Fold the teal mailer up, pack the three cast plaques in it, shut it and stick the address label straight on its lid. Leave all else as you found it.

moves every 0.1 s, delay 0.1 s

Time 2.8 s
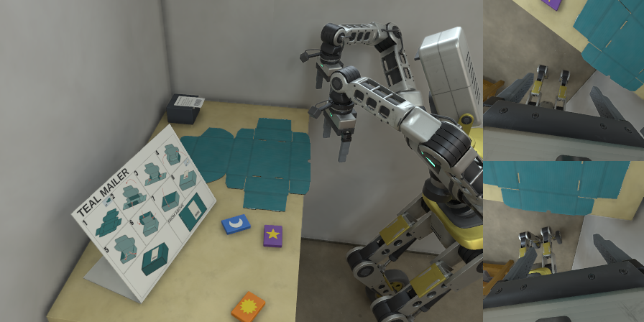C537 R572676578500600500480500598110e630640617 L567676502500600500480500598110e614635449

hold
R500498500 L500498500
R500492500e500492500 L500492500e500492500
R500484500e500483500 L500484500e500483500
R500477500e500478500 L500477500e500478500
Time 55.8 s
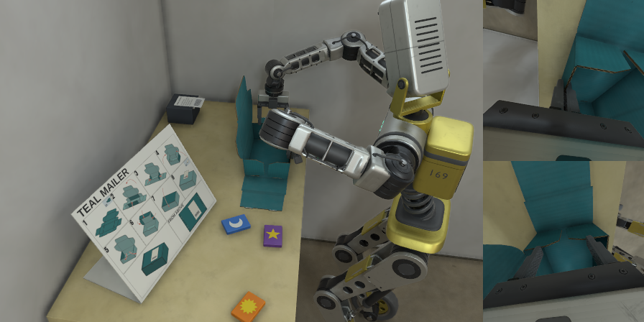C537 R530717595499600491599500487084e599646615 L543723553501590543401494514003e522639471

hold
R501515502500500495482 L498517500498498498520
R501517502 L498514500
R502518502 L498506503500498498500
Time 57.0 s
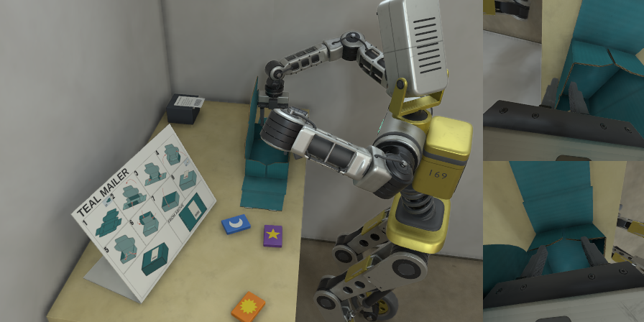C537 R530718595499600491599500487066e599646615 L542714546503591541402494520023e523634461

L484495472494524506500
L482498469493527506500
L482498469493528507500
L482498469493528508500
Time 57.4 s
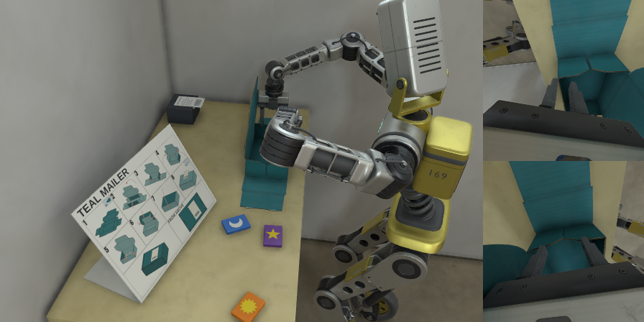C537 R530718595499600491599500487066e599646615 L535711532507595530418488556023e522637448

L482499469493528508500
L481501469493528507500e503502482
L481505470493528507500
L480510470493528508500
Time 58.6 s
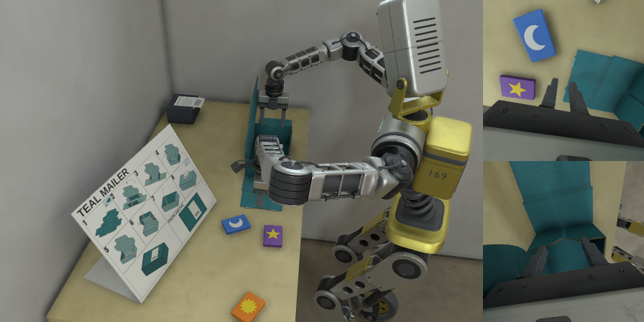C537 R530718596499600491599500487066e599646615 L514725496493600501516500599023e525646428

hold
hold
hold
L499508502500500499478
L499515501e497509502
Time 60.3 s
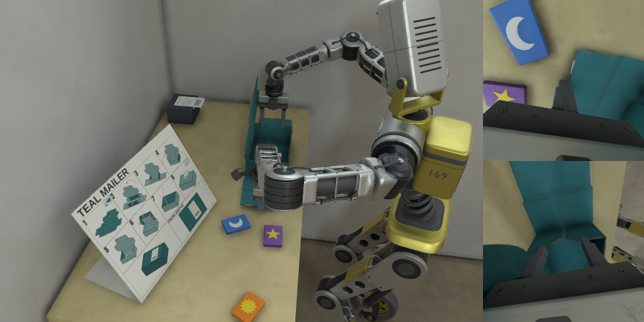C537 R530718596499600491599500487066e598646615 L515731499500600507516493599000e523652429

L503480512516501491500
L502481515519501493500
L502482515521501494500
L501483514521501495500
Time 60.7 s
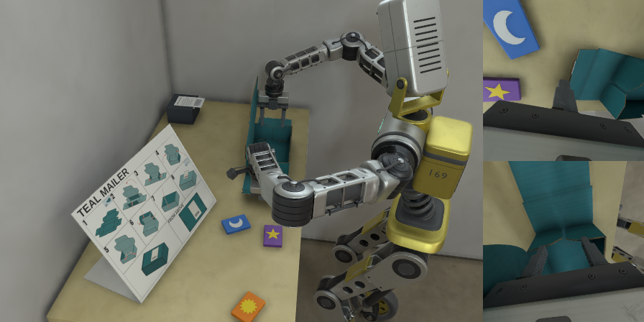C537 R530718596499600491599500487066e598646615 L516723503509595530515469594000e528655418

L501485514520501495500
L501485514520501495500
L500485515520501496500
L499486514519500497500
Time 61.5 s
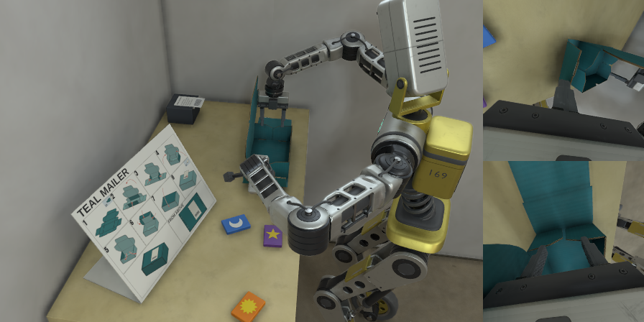C537 R530718596499600491599500487066e599646615 L517713510517574565512433573000e534661409

L499502504502500499540
L499502506503500499540
L499502506504500499540
L500502507504500499540
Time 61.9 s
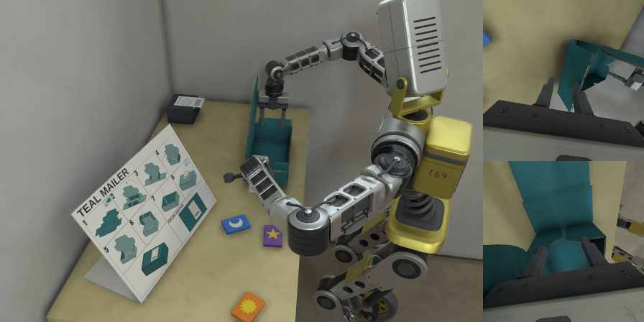C537 R530718596499600491599500487066e598646615 L517714512518570569511429570059e534662409

L500503507505500499532
L500503508505500499500
L500503511506500499500
L501504517509500498500e494504505
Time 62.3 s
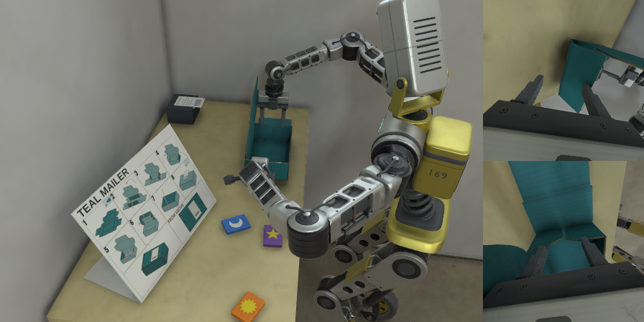C537 R530718596499600491599500487066e598646615 L518714516519563575510422562076e534664409

L503506525512500497500
L504507533514500498500
L505506537512500498500
L505503539507500499500
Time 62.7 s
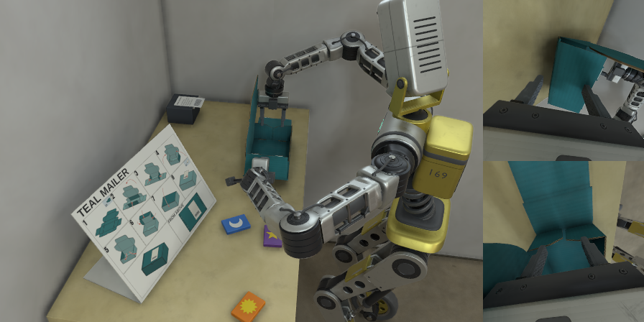C537 R530718596499600491599500487066e598646615 L520716529520547586507412547076e529670415

L502500537499501500500
L500498533491501501500e478476537
L499500526485499503500e481458541
L499503518481498505500e488449540
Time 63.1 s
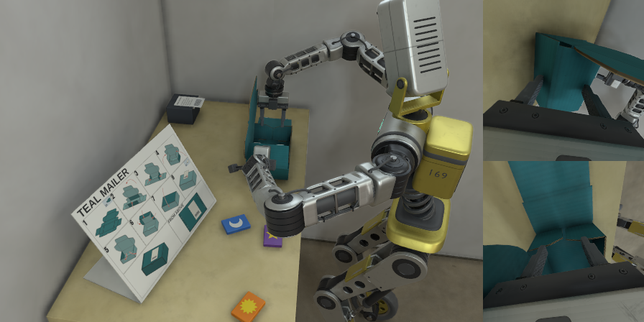C537 R530718596499600491599500487066e598646615 L521715542519560578509420559076e521661430

L499506513479498506500e494447545
L498507509478497506500
L497508507478496508500e505454546
L497510505479495511500e507465544
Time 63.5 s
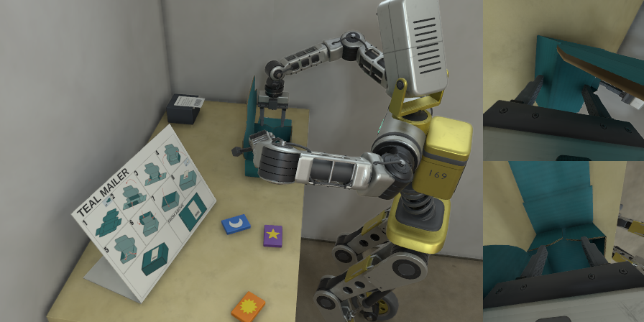C537 R530718596499600491599500487066e599646615 L521718545509580559513440579076e521640449

L496511504481494513500e509473542
L495512503483494514500e510480541
L494513502483494515500e509489539
L494514502484495516500e507499537
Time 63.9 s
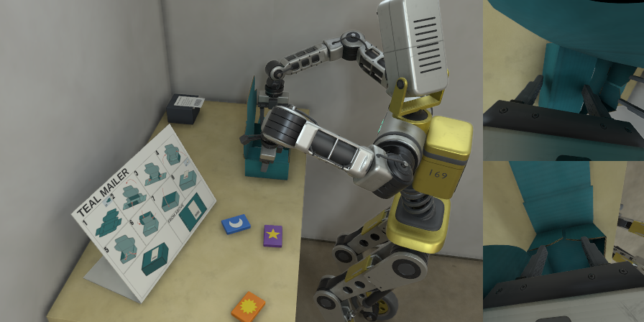C537 R530718596498600491599500487066e599646616 L520722546487592536516466593076e525631467

L493516501485496518500e504507535
L492517500485497518500e502514533
L491518499486497518500e502519533
L492517498487497517500e505517533
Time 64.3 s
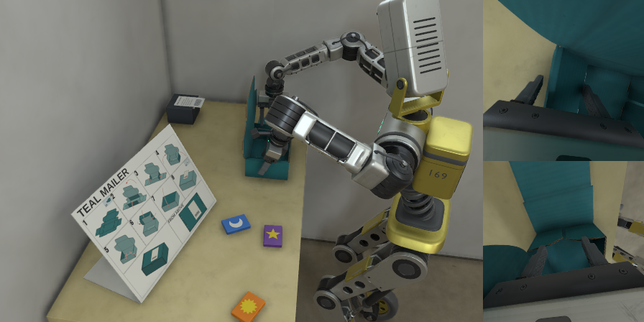C537 R530718596498600491599500487066e599647616 L517728545460590515517491598076e527636481

L494511499492498511500e505509522
L497505500497500504500e502503508
hold
hold
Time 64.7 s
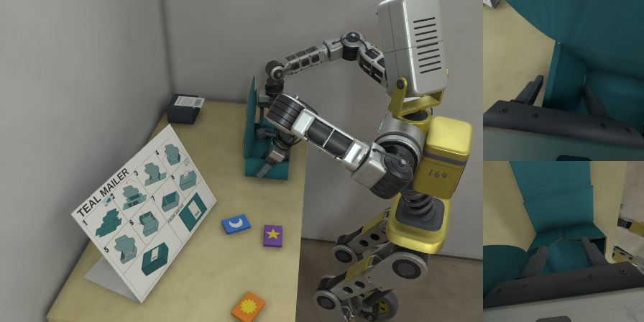C537 R530718596498600491599500487066e599646616 L516730545451587508516500599076e528638487

L497506490499500500460e493506490
L496509482499500500460e488511482
L495507484499498500460e491508485
L498506495500499500490e497504496
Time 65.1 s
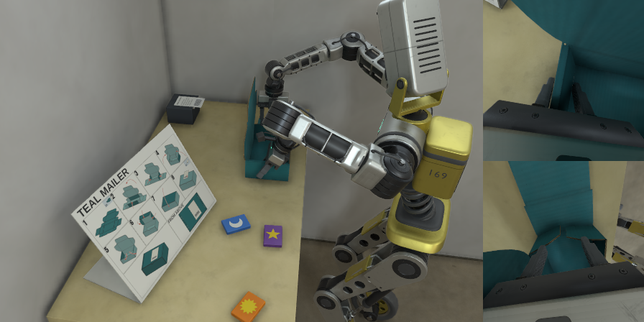C537 R530718596499600491599500487066e598647615 L516732541451587508516500599036e525641482

L498505498500500500471
hold
hold
hold
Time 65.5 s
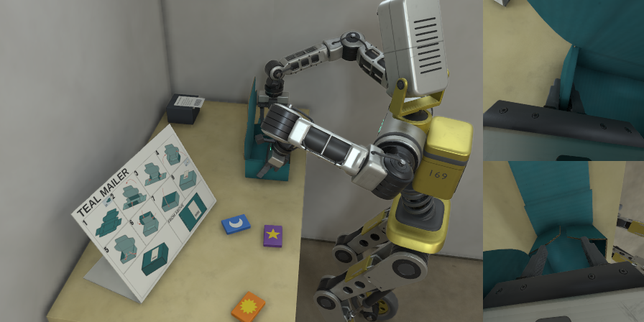C537 R530718596500600491599499487066e598646615 L515732539452587508514498599010e524640480

hold
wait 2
L499505504499502501497
hold
hold
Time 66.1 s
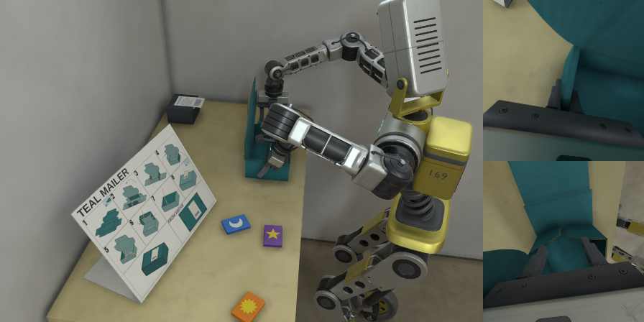C537 R530718596500600491599499487066e598647615 L515732539452587508514499599009e524640481

L499508504499502501506
L499511504
L499514502
L498516501
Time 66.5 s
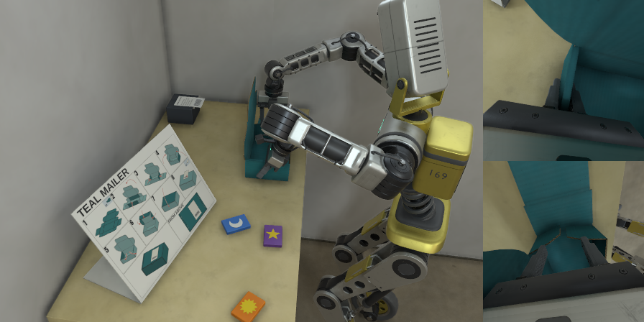C537 R530718596500600491599499487066e598647615 L515732539452587509516499599015e524641480

L498518500
L498520500e497516506
L498520499e497517506
L497518499e499513508
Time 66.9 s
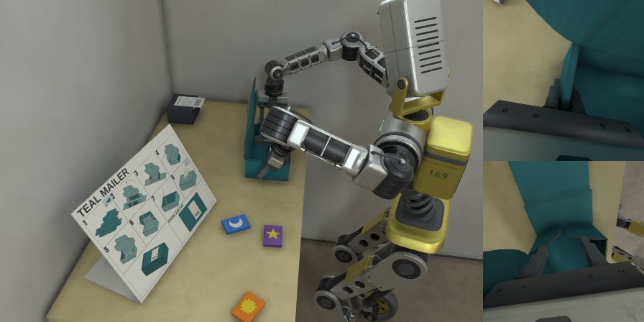C537 R530718596500600491599499487066e598647615 L516733539454588509516498599015e523643479

L497511499e499510505
L497503499e499505502
L497502500
hold
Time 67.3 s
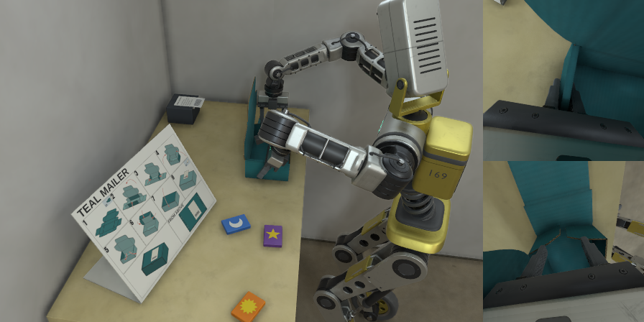C537 R530718596500600491599499487066e598646615 L516732539453588508516500599015e522644478

hold
hold
L498505502500500502492
L499505504
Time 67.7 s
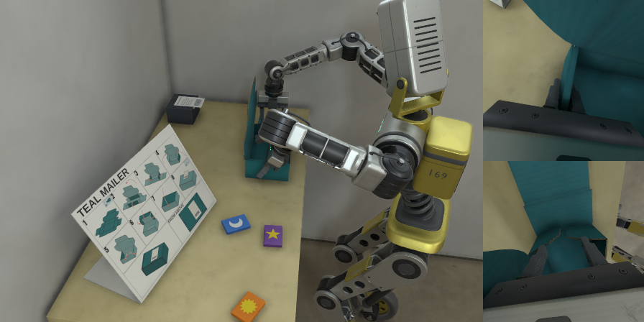C537 R530718596500600491599499487066e598646615 L515732539452587508516500599013e523643479

L499505504
hold
hold
L499505505501500501497
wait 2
L499508504501500501506
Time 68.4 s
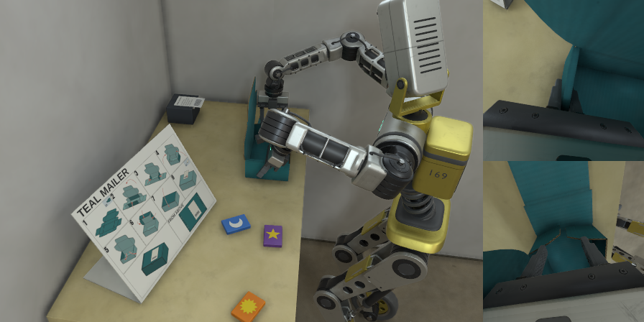C537 R530718596500600491599499487066e598646615 L515732539452587507515501599009e523643479

L499511504
L499514502500500501500
L499516501
L498519500
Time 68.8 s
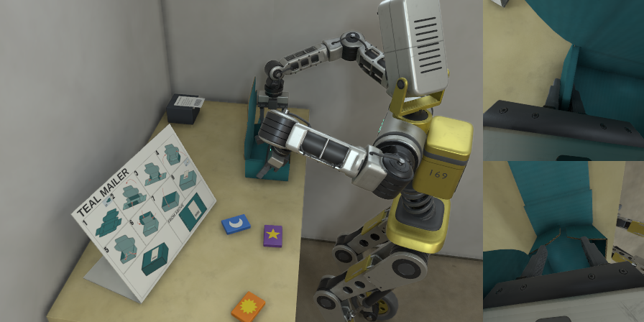C537 R530718596500600491599499487066e598646615 L515732539452587509516499599015e522644478

L498520499
L498520499
L498519499
L497511499
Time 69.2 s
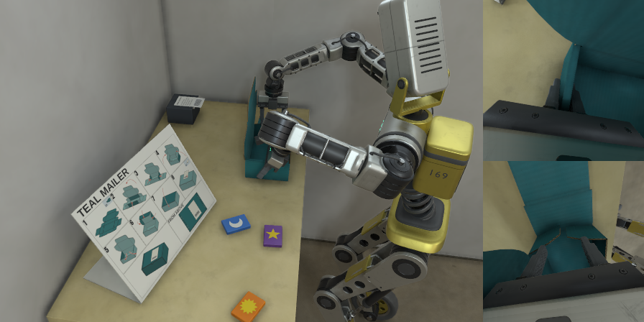C537 R530718596500600491599499487066e598646615 L516733539454588509516498599015e522644478

L497504499
L497502499
hold
hold
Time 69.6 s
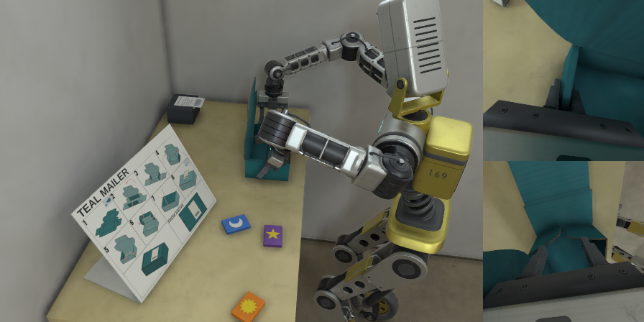C537 R530718596500600491599499487066e598646615 L515732539452587508516500599015e522644478

hold
L499505500500500502495
L500504500500499501500
L501504499
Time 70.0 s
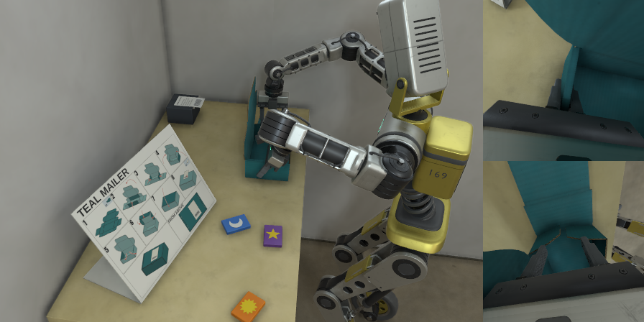C537 R530718596500600491599499487066e598646615 L515732539452587508515499599010e522644478

L501504499499499501500
L502507499
L501510499
L501513499
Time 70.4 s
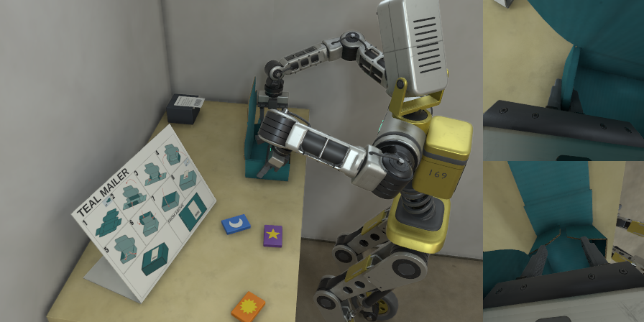C537 R530718596500600491599499487066e598646615 L515732539452587507514500599010e522644479

L501516499
L501519499
L501521499
L501521499
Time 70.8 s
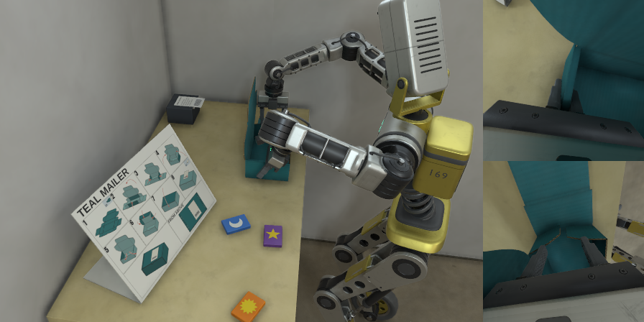C537 R530718596500600491599499487066e598646615 L515732539452587507514499599010e522644479

hold
hold
hold
R507504501499500497496 L500516499500500503497
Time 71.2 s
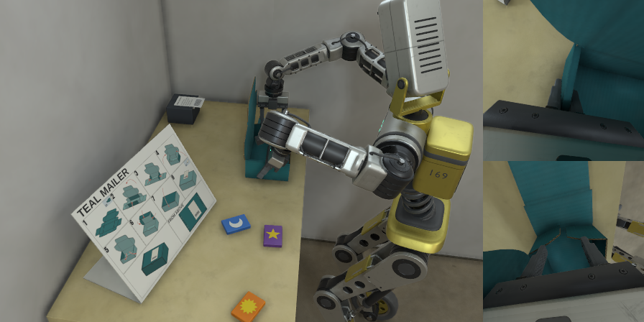C537 R530718596500600491599499487066e598646615 L516733539453588507514500599010e522644479

R510493501500499497500 L500511499
R508484503500496498496 L500506499
R503479505500492500500 L500503500500500503500
R501486509501486501496 L500502500
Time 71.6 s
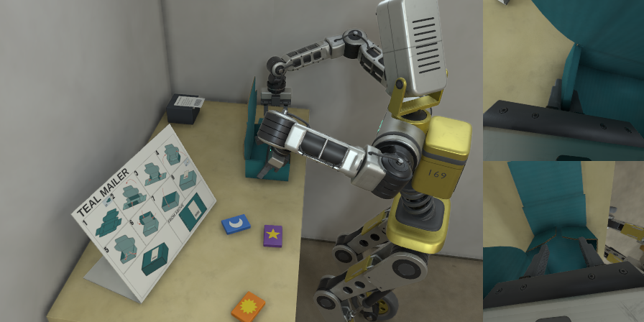C537 R533712597502600491600497493058e601644616 L516733539453588507514500599009e522644478

R500494513502480502500
R498498516502476502496 L500502500
R497500518502475502500 L499502499
R496503518503474503496e501501501 L495502491
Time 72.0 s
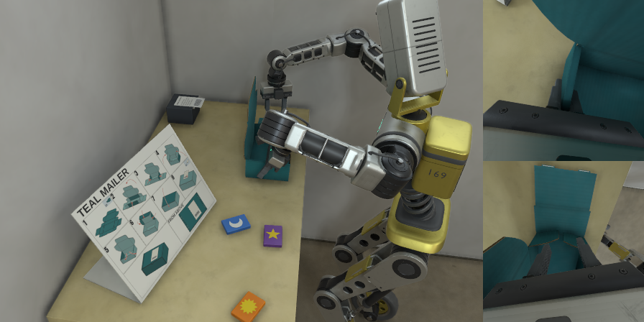C537 R532710603501600495596500527050e602645618 L516732539452587507514500599009e522644479

R496505518503474503500 L489502482
R494507517502474503496 L486502478
R493510518502473503500 L486502478e494502476
R492516519503473503496 L486502478e493508473
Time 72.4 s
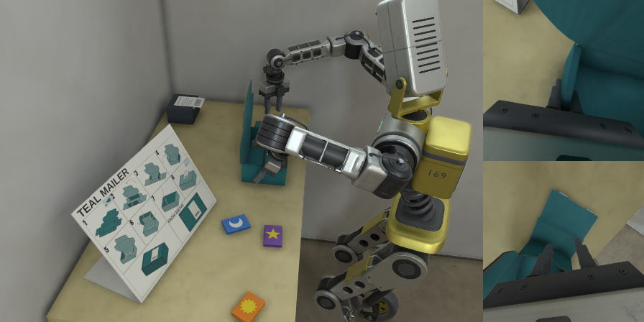C537 R530713611498600498578503563042e603647618 L511732530452587507514500599009e520644470

R490522518503474503500 L486502478e495507475
R488526517502474503496 L486502479e496508475
R488527517502476502500 L487502481e496510474
R492518510502485501496 L491502487e498507484
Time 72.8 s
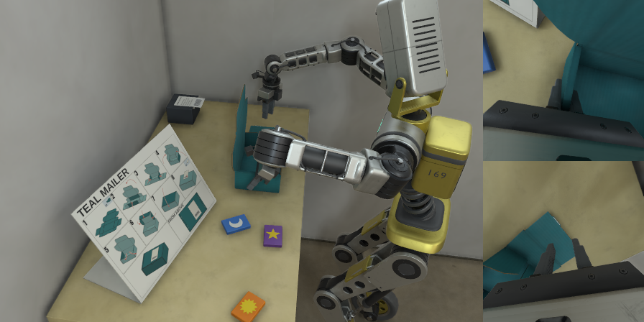C537 R526723619494600500548503587034e600654618 L505732522452587507514500599009e518647458

R497507503501494501500 L496502494e499504494
R500501501500499501496
L499502499
R500501500500500500496
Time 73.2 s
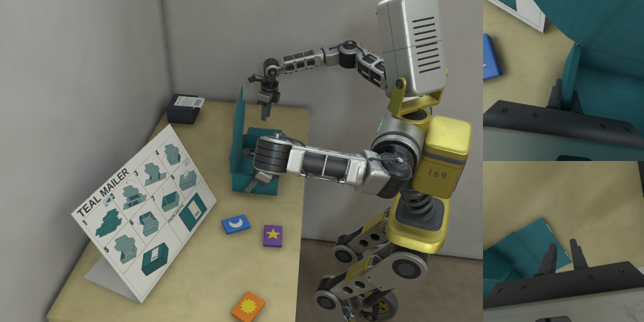C537 R525725620493600500544503590022e599655618 L504732520452587507514500599009e518648456

hold
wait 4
R500499499
R501498499
hold
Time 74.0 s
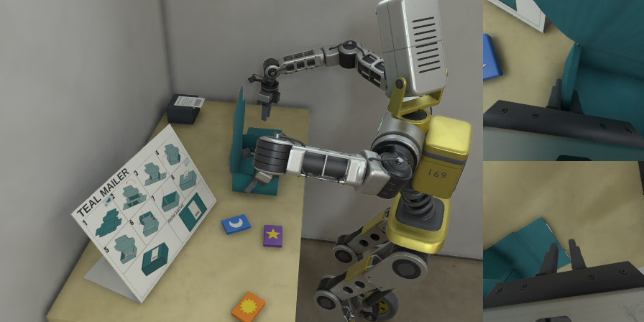C537 R525725620493600500544503590022e600655618 L504732520452587507514500599009e518648456

hold
hold
R500508500500500500478
R500515499
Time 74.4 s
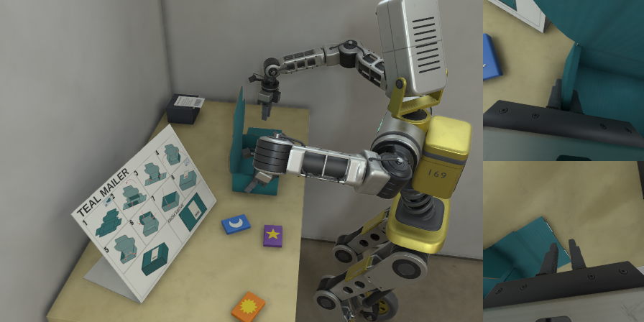C537 R525727620493600501544503590000e600655618 L504732520452587507514500599009e518648456

R500518499
R501518499
R501518499
R500517498
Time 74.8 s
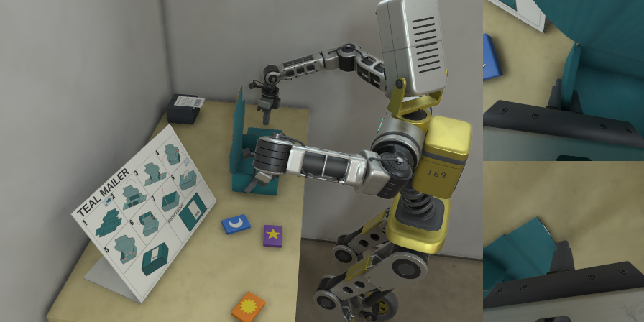C537 R526733620493600500544503590000e599659618 L504732520452587507514500599009e518648456

R499510495
R498503492
R498501492500500500500
R499499494
